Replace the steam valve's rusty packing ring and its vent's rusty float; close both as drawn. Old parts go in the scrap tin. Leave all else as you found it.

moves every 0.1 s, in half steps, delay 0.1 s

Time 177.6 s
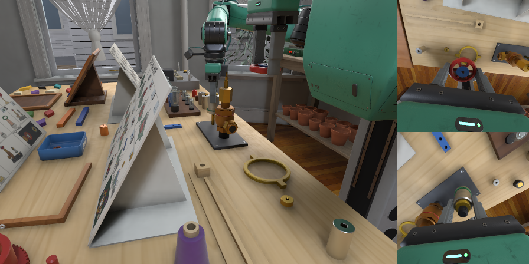C523 R512561462500600500507500600040e522491551 L530521375501600500481500598059e552472285

R497502499499382498500
R497502499497382499500e517490511
R497502499497392499500
R497502499500434500500
R497502499500478500500
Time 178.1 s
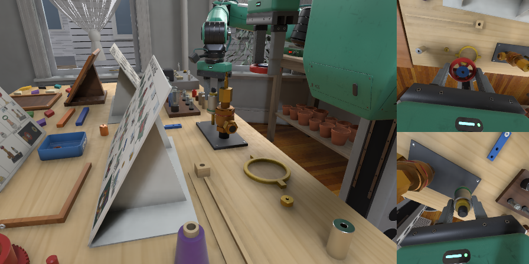C523 R512561462500600500417500556040e522491551 L530521375501600500481500598059e552472285

hold
hold
R497502499500500500511
hold
hold
hold
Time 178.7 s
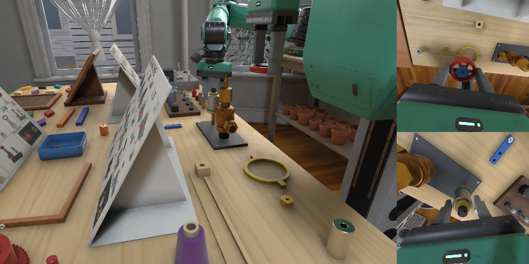C523 R512561462500600500415500553051e522491551 L530521375501600500481500598059e552471285

R498502496500508500500
R496502497500550500500
R497502499501594497500
R497502499501612497500e514490511
R496502497500616500500
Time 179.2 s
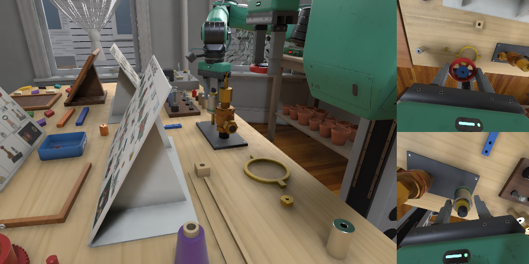C523 R512561462500600500440500580051e522492551 L530521375501600500481500598059e552471285

R498502496501618502500
R499502498502618499500e514494513
R497502499500616500500
R497502499500616500500e516492514
R499504498500616500500
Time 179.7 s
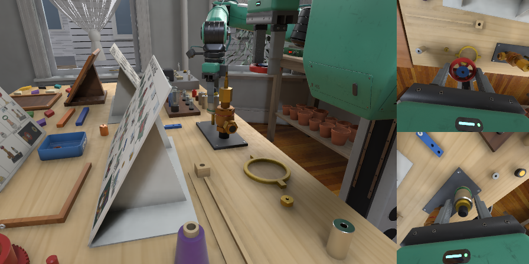C523 R512561462500600500546500589051e522491551 L530521375501600500481500598059e552471285

R497502499502616499500e514488509
R497502499502616499500
R498502496500616500500
R498502496500616500500e515490512
R497502499500618500500
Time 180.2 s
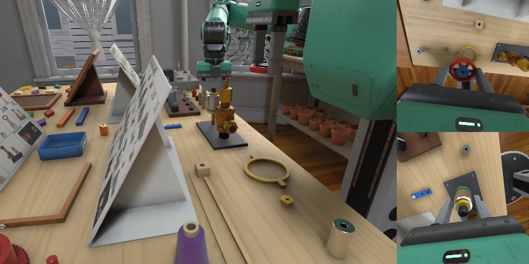C523 R512561462500600500600500497051e522491551 L530521375501600500481500598059e552472285

R497502499500618500500
R497502499502616499500e514494513
R496502497502616499500
R496502497500616500500e515492512
R499502498500616500500
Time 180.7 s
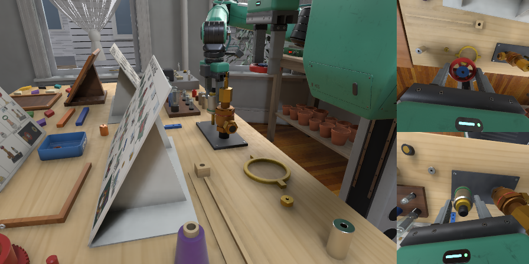C523 R512561462500600500540500408051e522490551 L530521375501600500481500598059e552471285

R499502498502616499500e514488509
R497504499502616499500
R496502497502616499500
R497502499502618499500e514490509
R497502499502610499500
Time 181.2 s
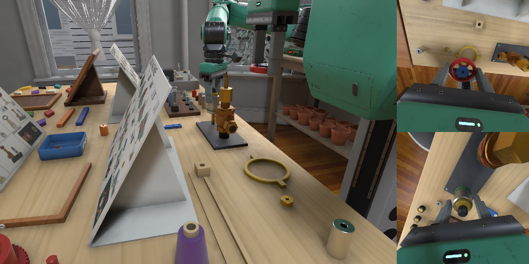C523 R512561462500600500435500424051e522490551 L530521375501600500481500598059e552472285

R499502498500566500500
R499502498500522500460
R496502497500504500460
R496502497500500500460
R497502499500498500490
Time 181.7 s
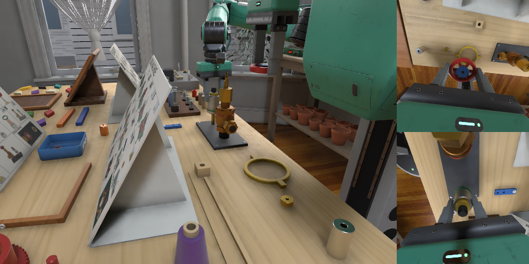C523 R512561462500600500405500467041e522489551 L530521375501600500481500598059e552472285

R497502499500490500490
R497502499500450500490
R497502499500406500500e514494509
R497502499500388500500
R497502499500384500500
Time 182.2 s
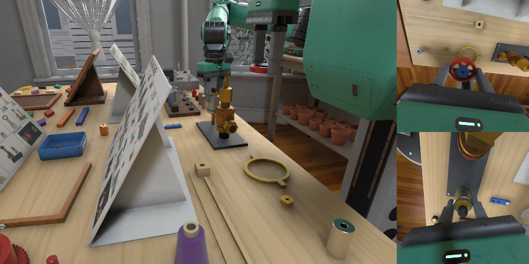C523 R512561462500600500425500434041e522489551 L530521375501600500481500598059e552472285

R497502499500382500500e514492511
R497502499499382498500
R497502499499384498500
R497502499497384499500e517498516
R497502499497384499500
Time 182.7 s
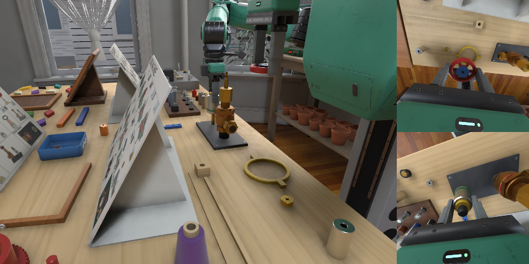C523 R512561462500600500526500403041e522490551 L530521375501600500481500598059e552472285

R497502499497384499500e517494511
R497502499497382499500
R497502499499382498500
R497502499499384498500e515496517
R497502499499384498500
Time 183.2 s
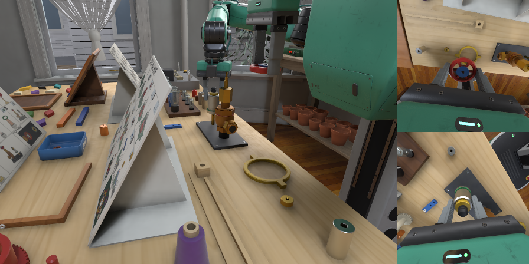C523 R512561462500600500598500482041e522491551 L530521375501600500481500598059e552472285

R497502499499384498500e515494512
R497502499499384498500
R497502499499382498500e515494512
R497502499499382498500
R497502499500384500500e514492511
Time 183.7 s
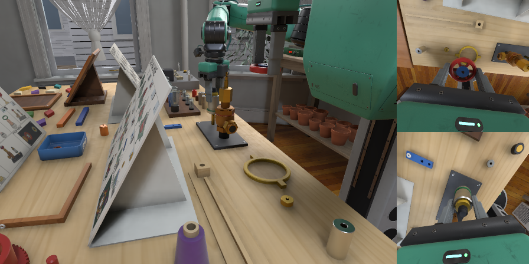C523 R512561462500600500559500581041e522491551 L530521375501600500481500598059e552471285

R497502499500384500500
R497502499500382500500
R497502499499382498500e514494511
R497502499499384498500
R496502497499392498500
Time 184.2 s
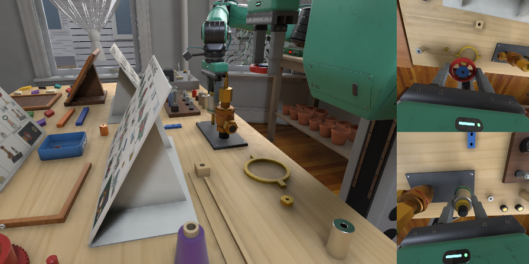C523 R512561462500600500452500588041e522491551 L530521375501600500481500598059e552472285

R496502497499432498500
hold
hold
hold
R496502497497500499510
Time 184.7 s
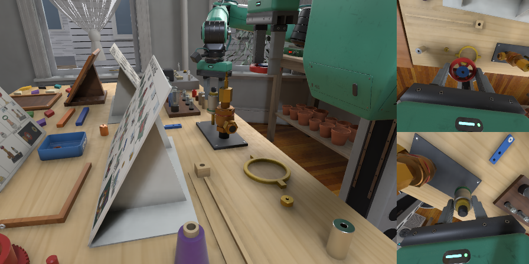C523 R512561462500600500415500553041e522492551 L530521375501600500481500598059e552472285

hold
hold
R499504498500500500500
R499504498502526499500e512488510
R497502499502574499500
